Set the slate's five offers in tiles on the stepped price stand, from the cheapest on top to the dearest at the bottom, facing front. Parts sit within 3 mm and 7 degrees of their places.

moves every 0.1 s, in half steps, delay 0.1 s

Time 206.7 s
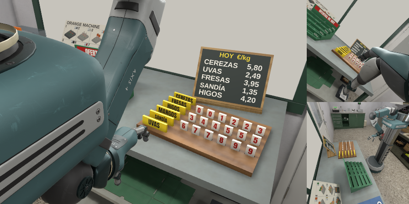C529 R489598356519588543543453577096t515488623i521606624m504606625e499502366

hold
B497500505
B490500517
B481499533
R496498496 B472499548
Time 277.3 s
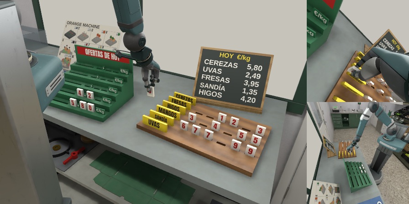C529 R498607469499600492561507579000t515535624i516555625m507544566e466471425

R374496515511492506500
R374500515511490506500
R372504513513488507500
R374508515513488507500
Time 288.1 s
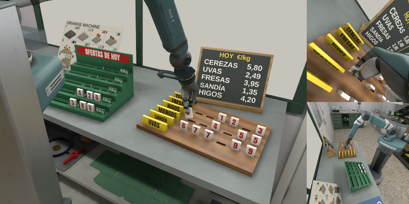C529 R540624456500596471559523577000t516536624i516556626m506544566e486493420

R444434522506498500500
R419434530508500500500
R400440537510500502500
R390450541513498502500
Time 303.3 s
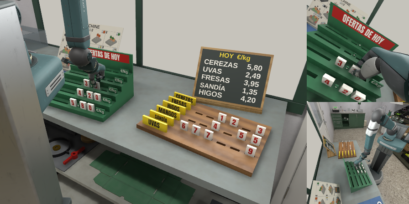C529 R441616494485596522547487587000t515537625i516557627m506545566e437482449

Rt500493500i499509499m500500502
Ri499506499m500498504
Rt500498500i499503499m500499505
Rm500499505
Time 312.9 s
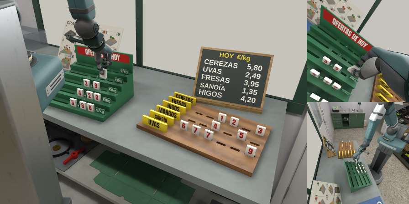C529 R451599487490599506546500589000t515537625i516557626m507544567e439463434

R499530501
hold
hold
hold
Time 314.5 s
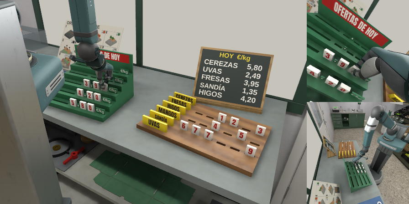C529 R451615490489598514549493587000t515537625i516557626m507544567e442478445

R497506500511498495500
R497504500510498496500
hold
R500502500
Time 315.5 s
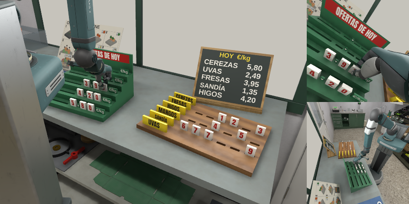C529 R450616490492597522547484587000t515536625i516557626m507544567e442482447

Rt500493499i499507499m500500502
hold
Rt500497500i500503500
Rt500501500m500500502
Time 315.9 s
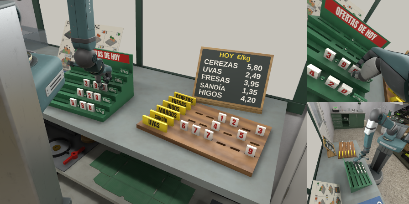C529 R450616490492597522547484587008t515531624i515563626m507544568e442482447

R500492500t500501500
R499476499t500501500i500499500m500500502
R507470496499500499500m499500502
R523474489497502497500m499500502
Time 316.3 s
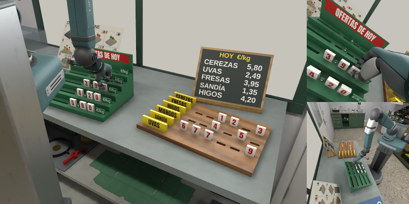C529 R450614490492597522547484587008t515531624i515563626m507544570e442480446

R549480484494506497500t500498500i500502499m500500502
R574486477492510494500m500500502
R596490470489512491500t500498500
R613494465486514491500m500500501
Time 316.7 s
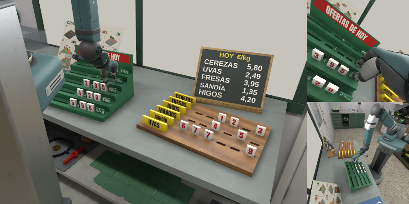C529 R460609486496598518550486585009t515530624i516563625m506544573e446474441

R623496464486514491500m500499501
R626498461485514492500
R626500461485512492500
R626502461485510492500
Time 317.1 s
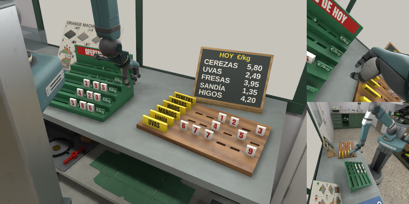C529 R485608478503600508558492581010t515529624i516564625m506544574e458472433

R627504460485510495500
R627504460485508495500
R624504460485506495500
R624506460484506498500
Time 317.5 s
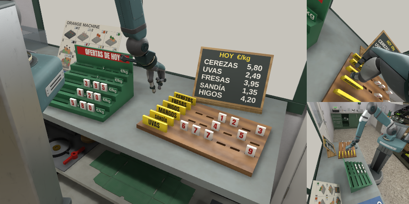C529 R515609469507600494564500577010t515529624i516564625m506543574e472476424

R626508461484504498500
R624510460484502498500
R624510460486502500500
R624510460486500500500
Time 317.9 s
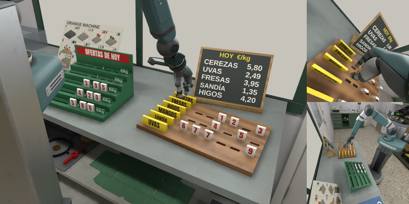C529 R538611461507598484566507575010t515529624i516564625m506543574e480481419

R623514461486498500500
R623518461487498501500
R617520464487498501500
R608522466490496501500
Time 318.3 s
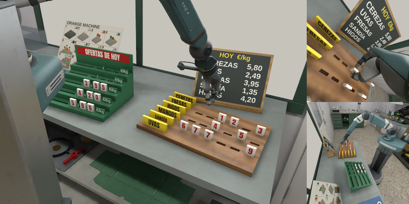C529 R565614453506596473565516574010t515529624i516564625m506543574e491495414

R587526473492496500500
R560528482494498500500
R534522490
R514510498
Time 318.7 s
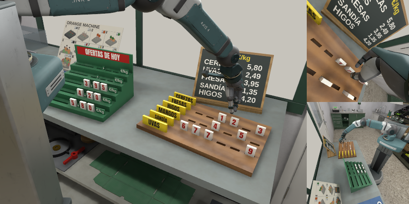C529 R583619446505594467563523574010t515529624i516564625m506543574e497515410

hold
R500498500
hold
R500508500
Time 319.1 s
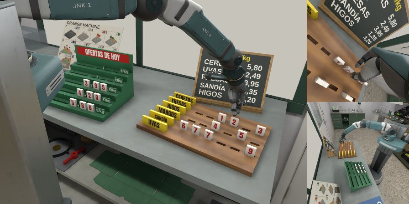C529 R585621446505594467563522574010t515529624i516564625m506543574e498518410

R500524500
R500534500
R500534500
R500526500
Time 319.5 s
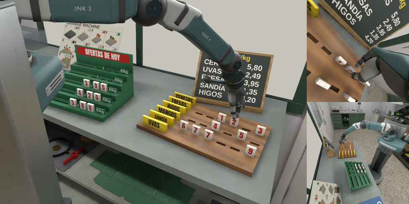C529 R585625446505594467563522574010t515529624i516564625m506543574e498522410

R499518499
R497512500t500505500i500497501
R500504500
Rt500505500i500496500
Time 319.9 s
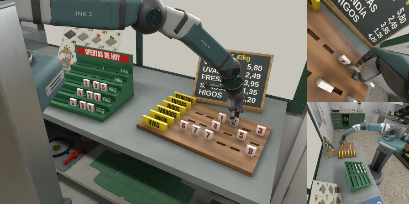C529 R585629446505594467563522574009t515529624i516564625m506543574e498527410

Rt500505500i500493500
Rt500505500
Rt500505500i501494500
Rt500502499i501496499
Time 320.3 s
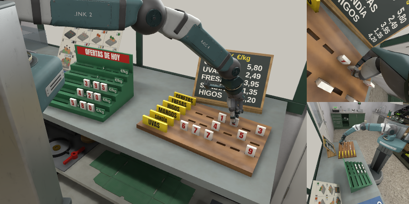C529 R585629446505594467563522574000t515535625i516558626m506543574e498527410

Rt500505498i501493497m500500498
R496498504500498500500m500500497
R488492508t501507498i501493498m500500497
R483490511500498500500m500500497
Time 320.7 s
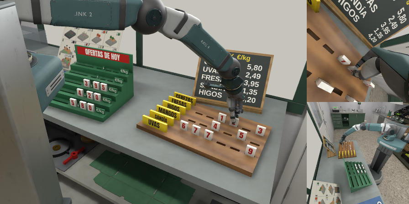C529 R585629446506594467563522574000t515536624i516557625m506543573e498526410

R484494509500498500500
R488494508500498500500m500500497
R490488507500498500500
R490476507
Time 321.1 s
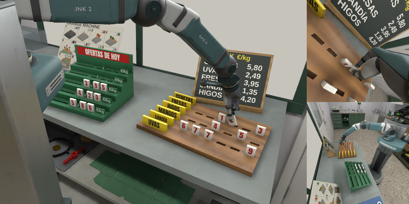C529 R582628448506594467562522575000t516536624i516557626m506544570e497522411

R490464507500498500500m500501498
R484448509
R476426515501498501500
R464406520501496501500
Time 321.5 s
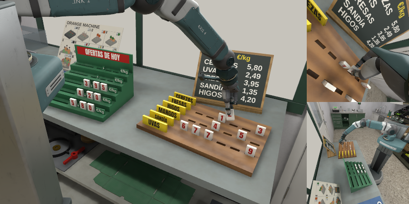C529 R580620450507594467561522576000t516536624i516557626m506544567e496512412

R451394524501496501500
R440390529
R433392531504498502500
R425400535504498502500
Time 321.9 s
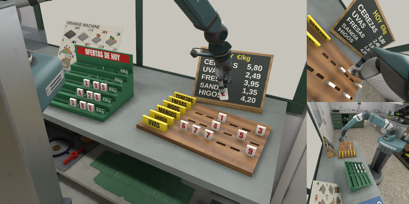C529 R570598455508595469559521578000t516536624i516557626m506545567e489490413

R418406536506498503500
R411412537506500503500
R406418537508500503500
R400426540508500503500
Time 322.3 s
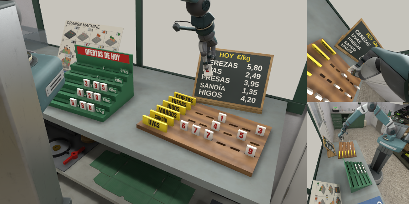C529 R553578462508596474558517580000t516536624i516557626m506545567e475469412

R396432541510500505500
R391440542510500505500
R387448543510498505500
R384458543511498506500
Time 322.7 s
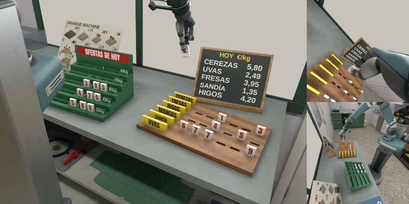C529 R530563471506598481557512581000t516536624i516557626m506545567e460455410

R381466546513498507500
R378472546511498509500
R376480546511496509500
R376490546511496509500
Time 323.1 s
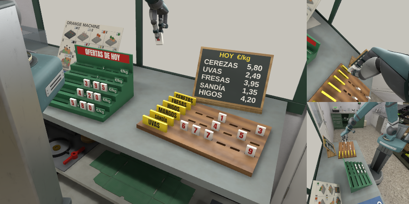C529 R506555480502599489556508583000t516536624i516557626m506545567e446447406

R374500547512496510500
R374510547512494510500
R376520546512494510500
R378530546511494512500
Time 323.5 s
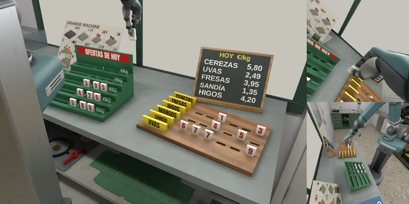C529 R480555490497600498552503585000t516536624i516557626m506545567e436444406

R381542546510494513500
R386556545510494513500
R393572544510494513500
R406586540508496512500
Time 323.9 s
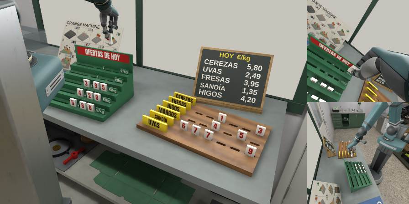C529 R455563499488599505548501588000t516536624i516557626m506545567e432446413

R420600535507496510500
R437606529505498509500
R457608524505500506500
R474596516504500504500
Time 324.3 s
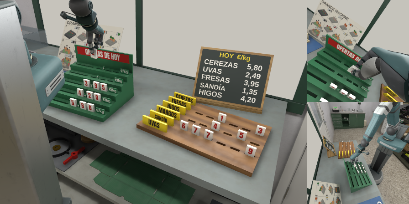C529 R438583506481598509545500589000t516536624i516557626m506545567e430457430

R487574510
R496546504
R499520501
hold
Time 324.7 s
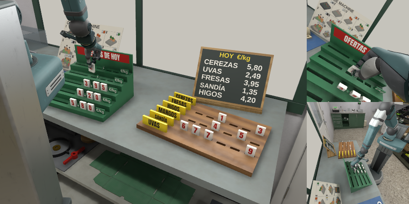C529 R435599509479597511545500589000t516536624i516557626m506545567e430469441

hold
hold
R506514503499502501500
R508526509
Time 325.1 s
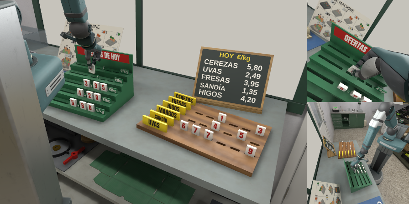C529 R435601509479597511546500589000t516536624i516557626m506545567e431470442

R507528507
R503520506
R500516500
R499514501
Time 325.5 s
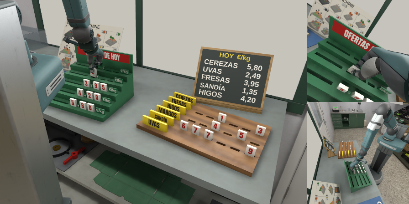C529 R436606510479597510546501589000t516536624i516557626m506545567e431473445

R499514501507500499500
R497512503514500498500
R496510501518498496500
R497508500517498495500
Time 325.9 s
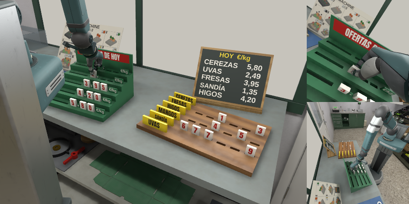C529 R435608511480596517546494589000t516537624i516557626m506545567e431476447

R499506499511498497500
Rt499505499i501493498
R500502500
hold
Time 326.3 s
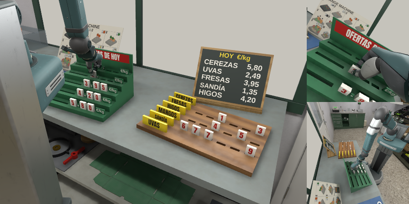C529 R435609511481595523545487589000t516537624i516557626m506545567e431479448

Rt500504499i501495498
Rt500501499i500498499
Rt500499500i500501500
Rt500497500i500503500
Rt500495500i499505500
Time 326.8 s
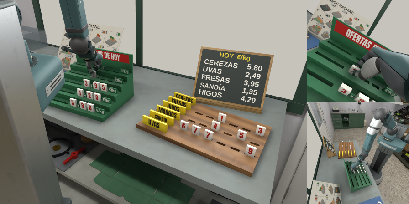C529 R435609511481595523545487589000t516536624i516557626m506545567e431479448

Rt500494500i499507500m500499503
Rt499497500i499504500m500498504
Rt500499500m500499504
R500496500m500499503
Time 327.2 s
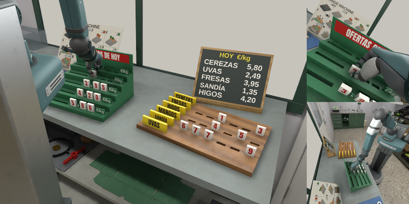C529 R435609511481595523545487589007t515530624i515562626m506543570e431479448

R500484500m500500502
R503472497m500500502
R513472490499500499500m500500502
R527478482496502496500t500497500i500503500m500501502
